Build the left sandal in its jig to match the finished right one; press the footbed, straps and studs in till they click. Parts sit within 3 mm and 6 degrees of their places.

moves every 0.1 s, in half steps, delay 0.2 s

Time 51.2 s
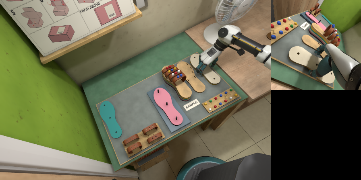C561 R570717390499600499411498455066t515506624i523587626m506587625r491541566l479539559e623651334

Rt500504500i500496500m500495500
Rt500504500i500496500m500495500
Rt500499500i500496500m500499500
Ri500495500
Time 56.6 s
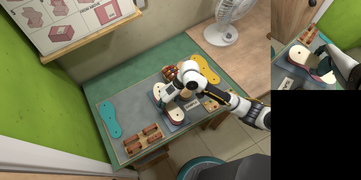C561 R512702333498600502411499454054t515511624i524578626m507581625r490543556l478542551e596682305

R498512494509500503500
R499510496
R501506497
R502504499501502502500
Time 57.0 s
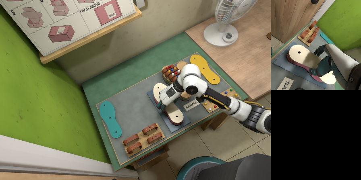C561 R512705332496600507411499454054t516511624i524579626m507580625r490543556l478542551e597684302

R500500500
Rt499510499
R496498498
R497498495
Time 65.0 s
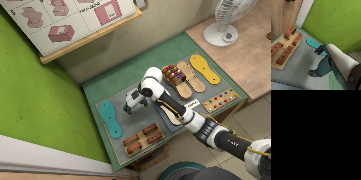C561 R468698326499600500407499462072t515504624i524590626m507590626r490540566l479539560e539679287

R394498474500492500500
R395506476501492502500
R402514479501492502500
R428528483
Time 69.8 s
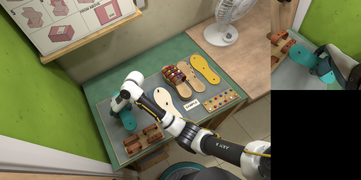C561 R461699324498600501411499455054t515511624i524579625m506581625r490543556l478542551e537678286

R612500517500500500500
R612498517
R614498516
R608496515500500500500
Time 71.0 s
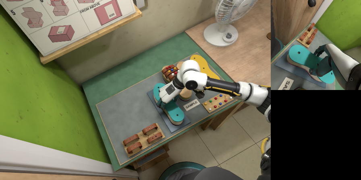C561 R512700332498600501411499455054t515511624i524579625m507581625r490543556l478542551e604658309

hold
hold
hold
hold
R497500499
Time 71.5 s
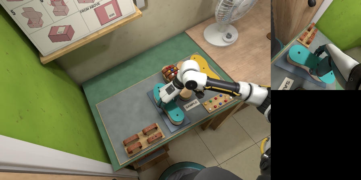C561 R512701332498600501411499455054t515511624i524579625m507581625r490543556l478542551e604658309

hold
hold
hold
R499504498507498503500
R499510496511498505500
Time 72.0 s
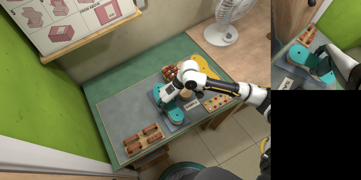C561 R512701333498600501411499455054t515511624i524579625m507581625r490543556l478542551e604659309

R498514494513498506500
R499514496513500506500
R498510497
R499506498504500502500
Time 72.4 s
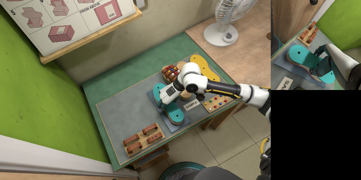C561 R512703333496600507411499454054t515511624i524579625m507581625r490543556l478542551e605659307

R499502498
R500502500
R497500499
R494498499
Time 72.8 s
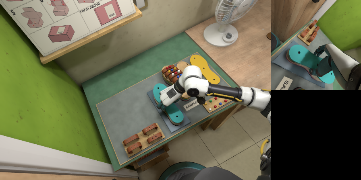C561 R512705333494599511411499454054t515511624i524579625m507581625r490543556l478542551e607660306

R494498494
R497498492
R501498494t501510499
R503498498
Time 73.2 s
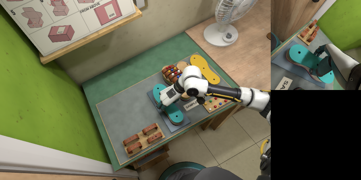C561 R512705332494599511411499454054t515511624i524579625m507581625r490543556l478542551e606661305

R503500501
R498500501499500498500
R497500499496500498500
R494500499496500498500
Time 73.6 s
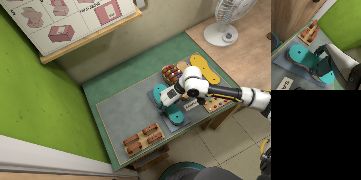C561 R512706332494599511411499454054t516511624i524579626m506581625r490543556l478542551e607660306

R497502499496498498500
R494500499496498498500
R497500499496500498500
R500500500496502498500
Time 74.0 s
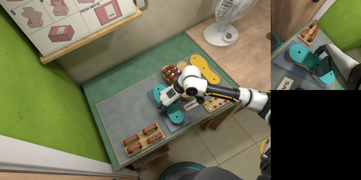C561 R512706333495600508411499454054t516511624i524579626m507581625r490543556l478542551e604663305

R500500500496502498500
hold
R497498499499500498500
hold
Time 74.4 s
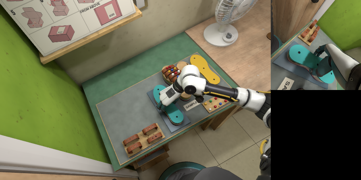C561 R512707333496600505411499454054t515511624i524579626m507581625r490543556l478542551e603663305

hold
hold
R499508498t501514499i499492499m500493499
R499516498t501516499
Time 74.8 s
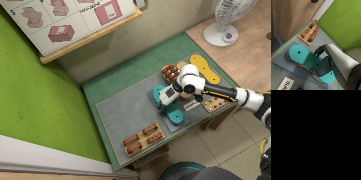C561 R512707333497600505411500454054t515511624i524579626m507581625r490543556l478542551e602664305

R499520498i499491499m500492499
R499516498t501512499i499493499m500494499
Rt500504500i500498500m500498500
R499502498t500499500i500501500m500501500
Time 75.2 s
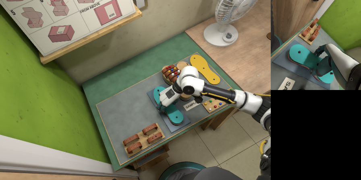C561 R512711333497600505411500454053t515511624i523579625m507581626r490543556l478542551e601667303

Rt500497500i500503500m500503500
Rt500495500i500505500m500505500
Rt500492500i500511500m500509500r500498504l500499504
Rt500495500i500508500m499507500r500499504l500499503
Rt500498500m499504500r500498507l501498506
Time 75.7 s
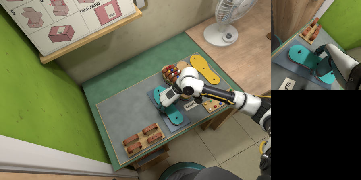C561 R512711333497600505411500454062t515507624i524583626m507585626r490543556l478542551e601667303

Rr500500504l500500503
Rr500500503l500500503
R499494498m500499500r500500502l500500502
R499480498r500500502
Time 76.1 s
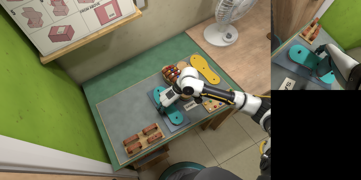C561 R512711333497600505411500454071t515503624i524590626m506590626r490541563l478540557e601667303

R499466498
R498458497r500500502l500500501
R498460497r500499501
R498472497
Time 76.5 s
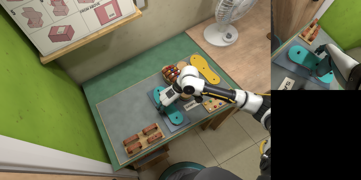C561 R512707333497600505411500454071t515503624i524590626m506589626r490541565l478540558e603663306

Rl501499501
hold
hold
hold
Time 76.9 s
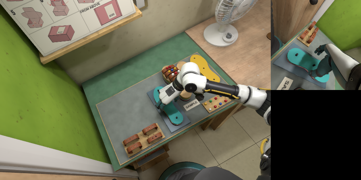C561 R512703333497600505411500454071t515503624i524590626m506589626r490540566l479539560e604661307

R499478498i500501500m500501500
R499456498
R499436498
R499428498
R497434499
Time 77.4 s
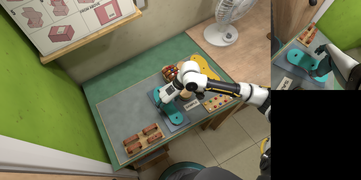C561 R512698333497600505411500454072t515503624i524590626m506590626r490540566l479539560e606654311

R497448499
R496470498
hold
hold
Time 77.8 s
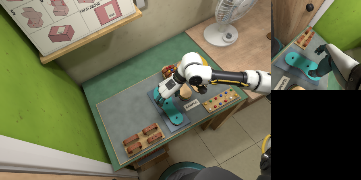C561 R512686333497600505411500454072t515503624i524590626m506590626r490540566l479539560e608643317

hold
B500497498
R499498498 B500489492
B499479485
B498470479
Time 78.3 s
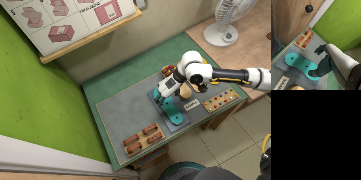C561 R513685333497600505411500455072t515503624i524590626m506590626r490540566l479539560e610643317

B498467477
B498469479
B499478485
B499490493
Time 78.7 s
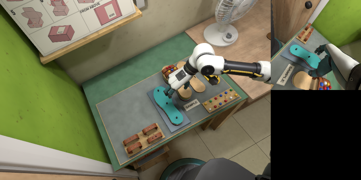C561 R528686345497600505408499460072t515503624i524590626m506590626r490540566l479539560e625642323

hold
hold
hold
hold
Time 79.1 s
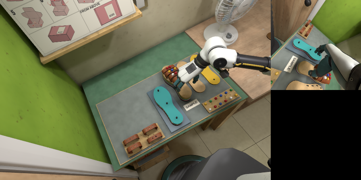C561 R533685348497600505408500462072t515503624i524590626m506590626r490540566l479539560e627643324

hold
hold
hold
hold
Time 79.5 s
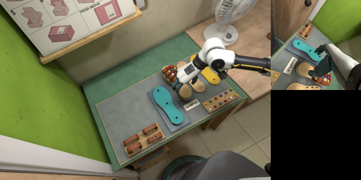C561 R533686348498600505408500462072t515503624i524590626m506590626r490540566l479539560e628642324

R513496516
R534498540499498498500
R555498564497498499500
R564498575496498501500
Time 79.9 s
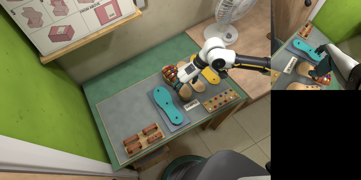C561 R535685350498600505408500462072t515504624i524590626m506590626r490540566l479539560e630635326

R571496582497498499500
R570496581496498498500
R570494581498498497500
R569498579498496497500
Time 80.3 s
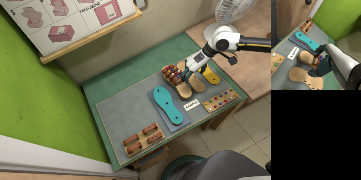C561 R548686366498600503408499460072t515504624i524590626m506590626r490540566l479539560e631622328

R570514576498496497500
R563538569
R549566552
R532582534499500498500
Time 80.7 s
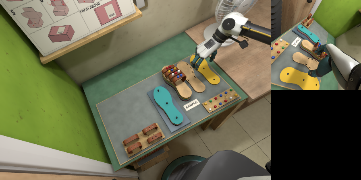C561 R563687382499600501409499458072t515504624i524590626m506590626r490540566l479539560e626635328

R519580518
R509562511
R504534502
hold
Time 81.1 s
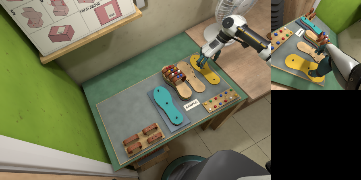C561 R569701389498600499409498458072t515504625i524590626m506590626r490540566l479539560e618645328

R501498497
hold
hold
hold
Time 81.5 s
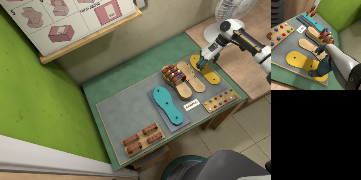C561 R570706390499600500409499458072t515504625i524590626m506590626r490540566l479539560e615648328

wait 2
R499494496
hold
R499494496
R499496496
hold
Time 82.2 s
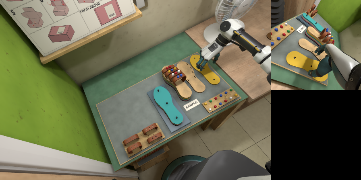C561 R570706390499600500409499458072t515504625i524590626m506590626r490540566l479539560e615648328

hold
R501514497500496500500
R502532496500494500500
R502544496500494500500
R502546499500496500500
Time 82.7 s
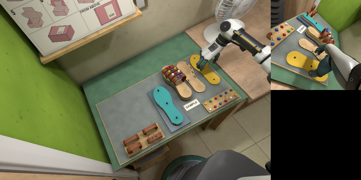C561 R570706390499600500409499458072t515504625i524590626m506590626r490540566l479539560e615649328

R501542497500496500500
R498536494t500505500i500496500m500495500
R499524496
R499514496i500496500m500495500
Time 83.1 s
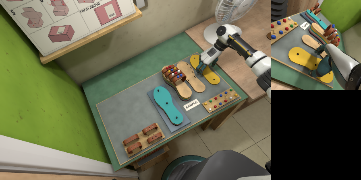C561 R570717390499600499411499454072t515504625i524590626m506590626r490540566l479539560e607654328

R501504497t500504500i500496500m500495500
Rt499504500i500496500m500495500
Ri500496500
Ri500496500m500495500
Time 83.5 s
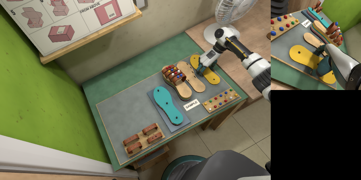C561 R570720390499600500411499454063t516507624i524585626m506586626r490540566l479539560e605655328

Rt500505500i500495500m500495500
Ri500495500
Rt499500500i500495500m500495500
Ri500498500m500495500
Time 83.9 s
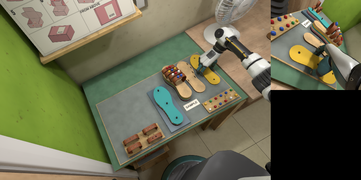C561 R570720390499600500411499454059t516508624i524580626m506584626r490540566l479539560e605655328

Ri500501500m500494500
Ri500501500
hold
R502502496m500494500
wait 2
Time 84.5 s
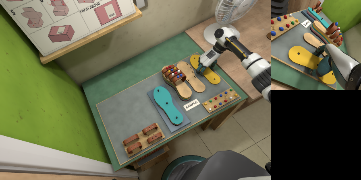C561 R570720390499600500411499454058t515507624i524579626m506581626r490540566l479539560e605655328

Rm500494499
hold
Rm500494500
Rt500507500i500496499m500497499l500500499
Rt500513499i500493499m500494498r500500497l500500498
Rt501520499i499491499m500492498l501500497
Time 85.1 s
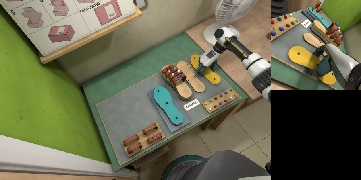C561 R570720390499600500411499454056t515508624i524578625m506579626r490540566l479539560e605655328

Rr500500497
R499494496t501517498m500491498r500500497l501501497
R499484496t501515499m500492499r500500497
R498472494t501513499i500494499m499493499r500500497l500500498
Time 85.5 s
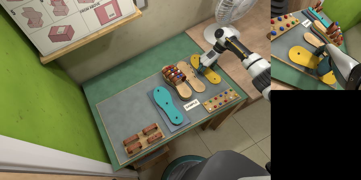C561 R571720390499600500411500454053t515509625i524577625m507579625r490540563l479539557e605655328

R497462492t500509499i500495499m499494499r500500497l500500498
R493448490l500500498
R488430486r500501498l500501498
R486408483i500496500m500495499r499501498l500501498
